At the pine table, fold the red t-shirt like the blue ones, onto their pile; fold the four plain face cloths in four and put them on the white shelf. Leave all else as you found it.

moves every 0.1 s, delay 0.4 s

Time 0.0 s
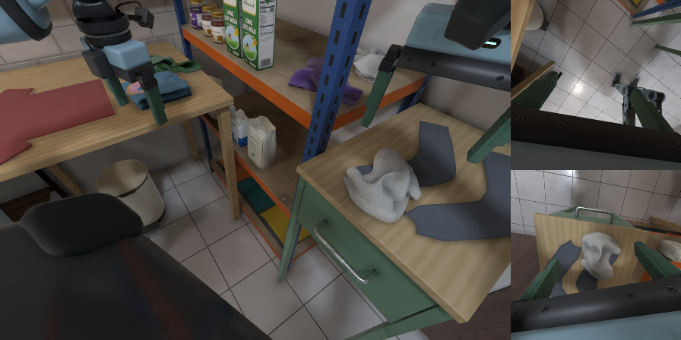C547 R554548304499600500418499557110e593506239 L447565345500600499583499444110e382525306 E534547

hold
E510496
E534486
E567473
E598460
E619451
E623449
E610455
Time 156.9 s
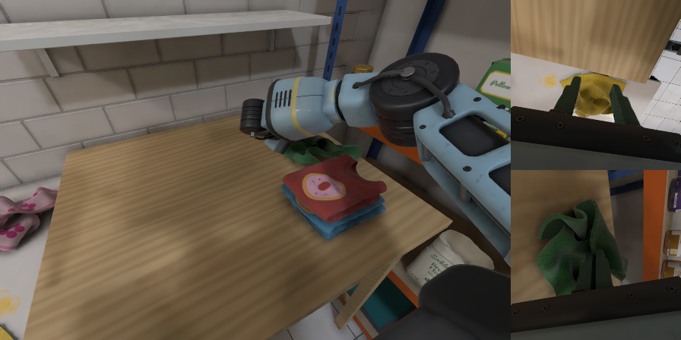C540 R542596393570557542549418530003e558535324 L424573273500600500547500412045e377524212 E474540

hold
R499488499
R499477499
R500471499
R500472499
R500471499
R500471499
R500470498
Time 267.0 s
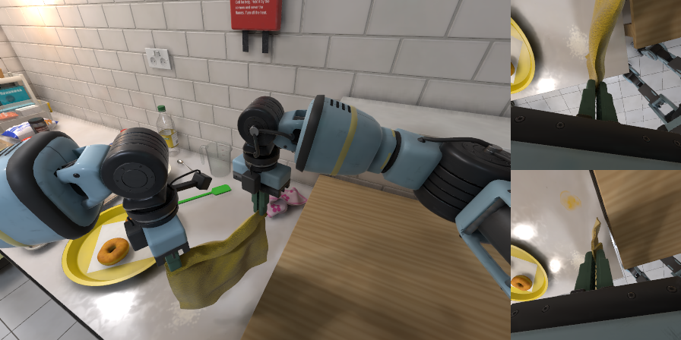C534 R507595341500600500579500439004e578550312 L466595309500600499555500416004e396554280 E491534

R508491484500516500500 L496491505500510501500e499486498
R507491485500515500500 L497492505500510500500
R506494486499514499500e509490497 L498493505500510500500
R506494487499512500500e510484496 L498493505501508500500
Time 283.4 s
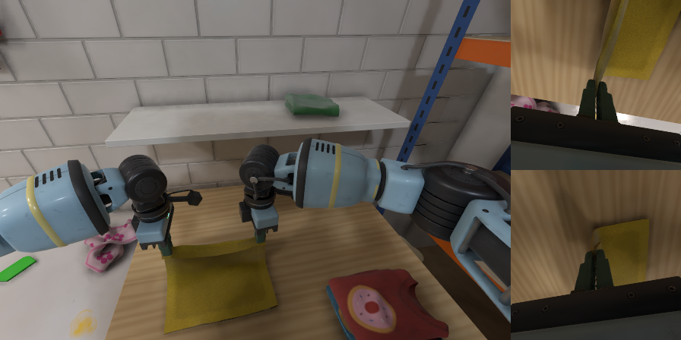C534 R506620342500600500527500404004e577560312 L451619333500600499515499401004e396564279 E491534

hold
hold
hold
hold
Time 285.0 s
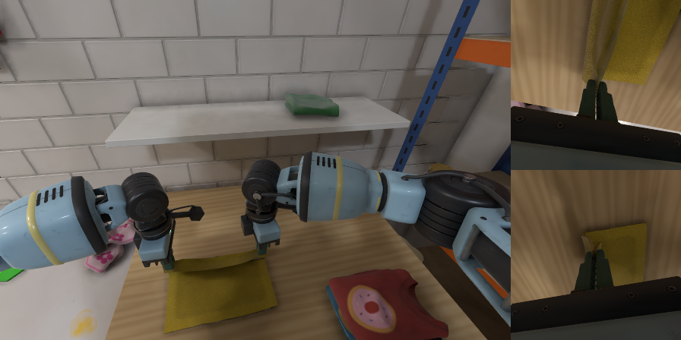C534 R507626337500600500528500404004e579563311 L453626327500600500517500401004e394566277 E491534

R504511486 L503510483500498500500
R503512487 L503510484
R502512488 L503512485
R502513489 L502514487
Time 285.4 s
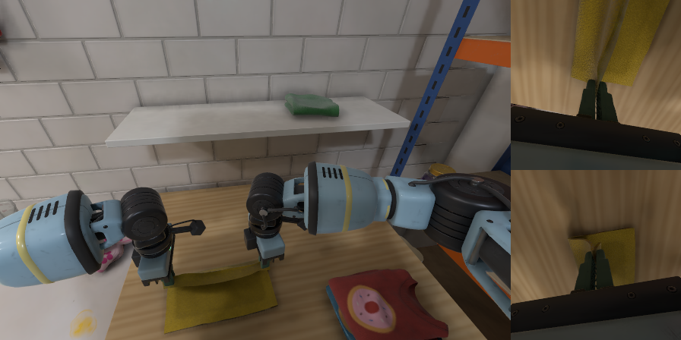C534 R509630330500600500528500404004e583564310 L454629319500600500520500402004e392569275 E491534

R502513493 L501514491
R501513497 L501514494
R500512500 L500514499
R499512502 L500513502
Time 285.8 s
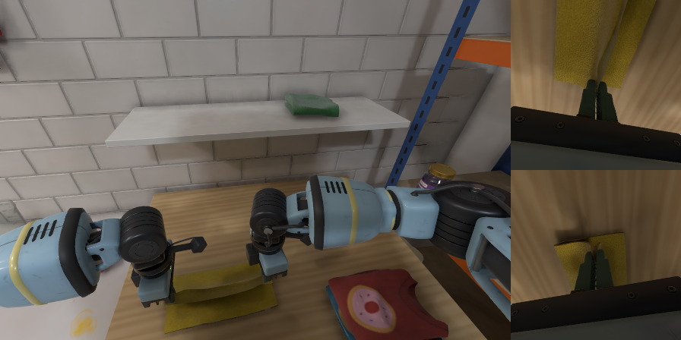C534 R510635325500600500528500404004e585567309 L456634312500600500521500402004e390572273 E491534

R499511505 L499511504
R499509506 L499509506
R500508504 L499506505
hold
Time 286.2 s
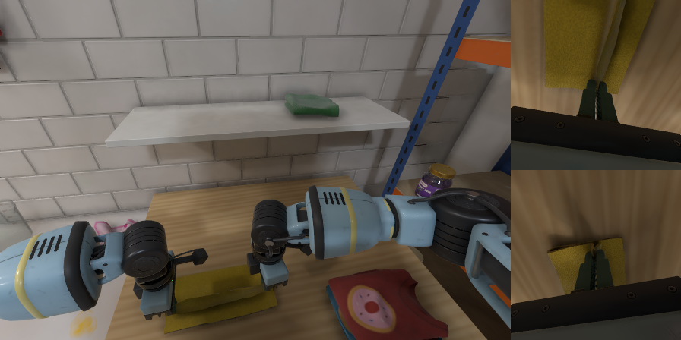C534 R511641323500600500528500404004e585570309 L456640310500600500521500402004e390575272 E491534

hold
L499501501
R501504500500500499510 L499501501500499500510
R502503498500500499509 L500501499500499500509e499497501
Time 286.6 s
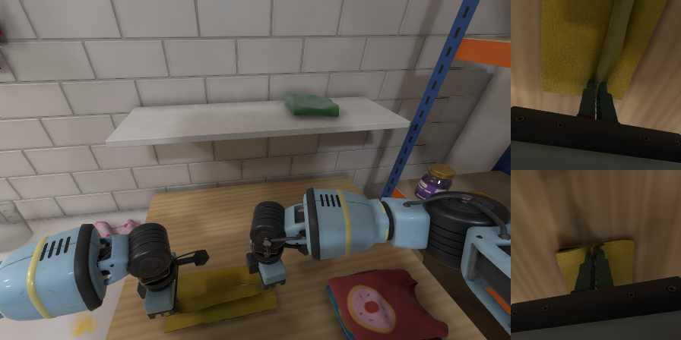C534 R510643325499600500528500404004e584572309 L456643312500600500521500402004e391577272 E491534

R502502496500500500515 L500502497500500500514
R502500495 L501501495
R502501495500500500516 L501501494500500500511
R501501495 L501502494
R501500495500500499508 L500502495499500500508
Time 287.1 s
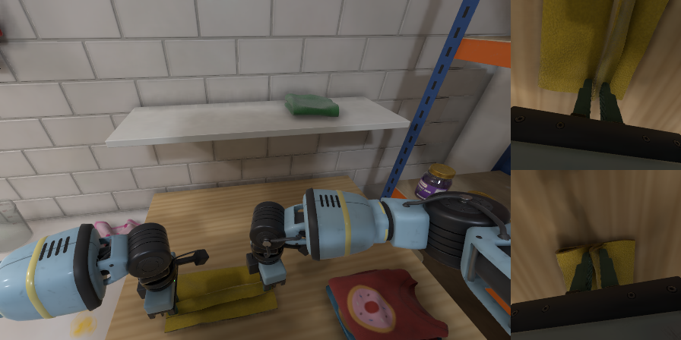C534 R510643325500600500528500404013e584572309 L456643312500600500522500403013e391576272 E491534

R501500495 L501502494
R501500496500500500508 L501501494500500501509
R501500495 L501501494
R501498496 L500501495
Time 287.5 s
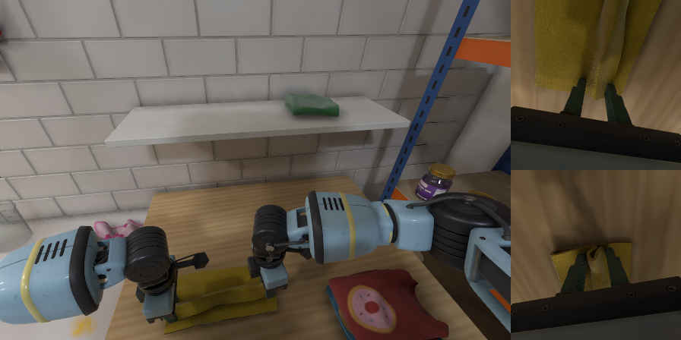C534 R511643323500600500528500404030e585572308 L456643310500600501522500402029e390576272 E491534

R500488498500497500500 L500496496
R500477499500493500500e502484503 L500490498
R499476499500491500503 L500487500
R499482500500491500504 L499486500
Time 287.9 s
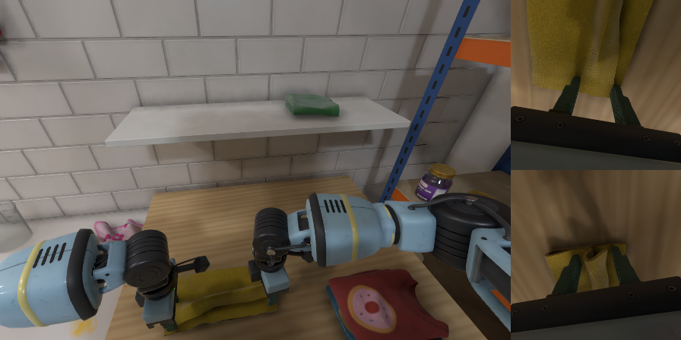C534 R511643321500600500528500404046e586572308 L457643308500600501522501402046e390576272 E491534

R497487500500489500500 L498486499
R495489501500487500500 L498486500
R491491501500486500500 L498487500501500500500
R488492501500486500500 L497487500
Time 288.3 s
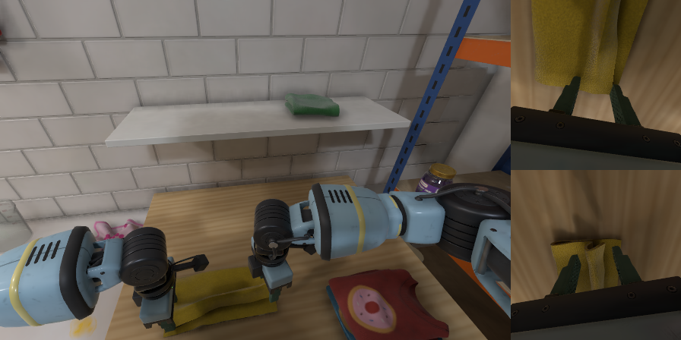C534 R512637320500600500534500406049e587567309 L457640307500600500522500402046e389574271 E491534

R486492501500485499500 L495486500502501500500
R484493502500484499504 L494486499503501500500
R482494502500484500500 L493486499
R482496501500483500500 L492485499502501501500
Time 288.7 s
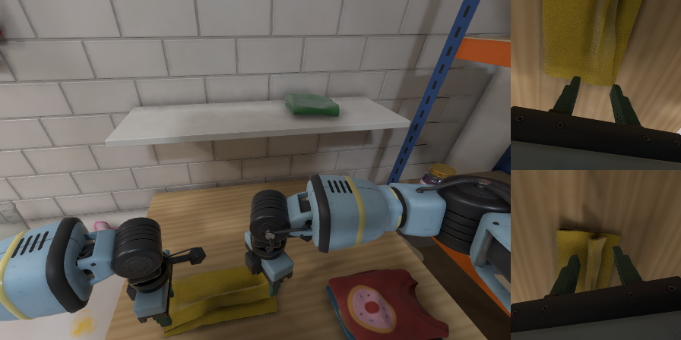C534 R510631320500600500550500413050e585564310 L456634307500600501522501402046e388572271 E491534

R483497501500482500500 L490485499503501501500
R484498502500482500503 L488485498503501501500
R486499501500482500500 L487486497503501500500
R487500500500482500500 L486486497503500500500
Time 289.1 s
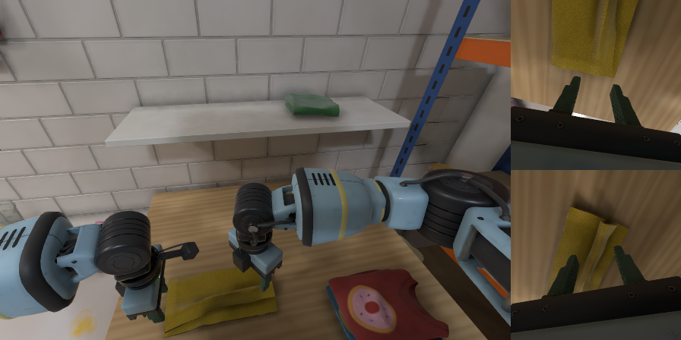C534 R502628321500600500571500429054e578563311 L453627307500600504521504402046e385569269 E491534

R488501501500483500500 L485486497502500501500e488488488
R488501501500483501503 L484487497502501501500
R489501501500483501500 L483489496502501501500
R490502500500484500500 L483490496502501500500
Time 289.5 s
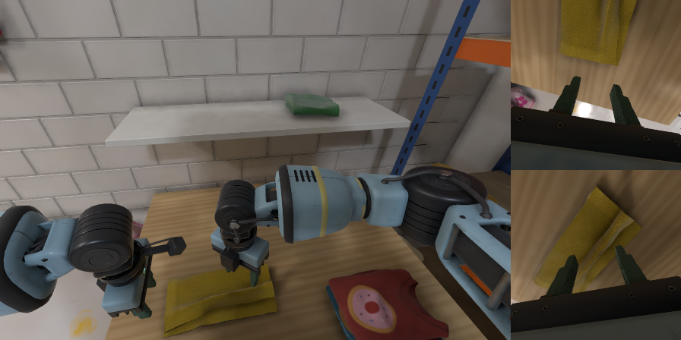C534 R496627322500600500586500448057e571562312 L449621306498600508519508402046e381565266 E491534

R491502500500485500500 L483490496502500500500
R491503500500486500503 L482491496502500501500
R492503501500486500500 L483492497502501501500
R492503500500487500500 L483493497502501500500
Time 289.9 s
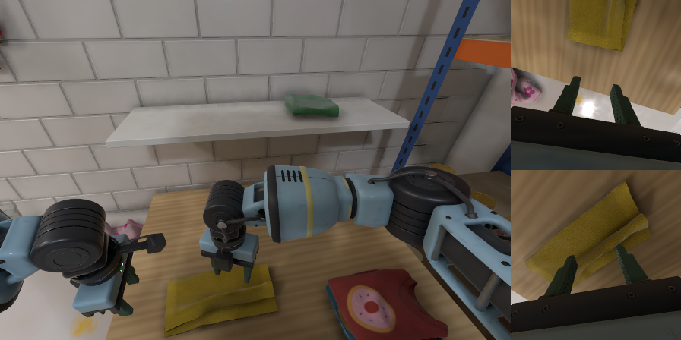C534 R490627322500600500597500476060e566562312 L441615305498599512518513403046e375561260 E491534

R493504500500488500500 L483494496502500500500
R494504500500488500500 L484494496502500501500
R494504500500489500500 L484495497502501501500
R495505500500490500503 L485496497
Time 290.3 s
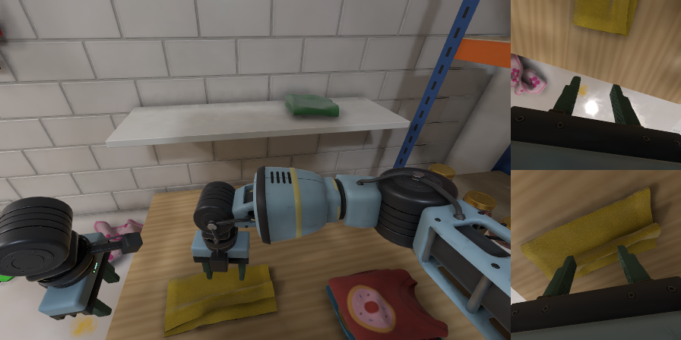C534 R486628322500600500600500498063e562563312 L434611303497599516517516403046e370559253 E491534

R497503500501494500500 L491498498501500500500
hold
R500500500500500500500
L500500500
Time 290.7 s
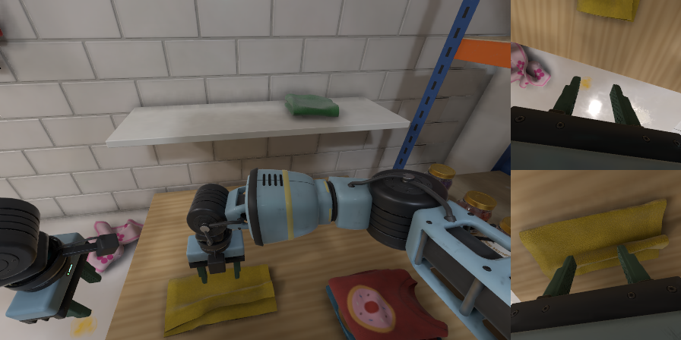C534 R483630322500600500599500516063e559564312 L427609301497598519517519403046e366558245 E491534

R500500500
hold
hold
R504500504
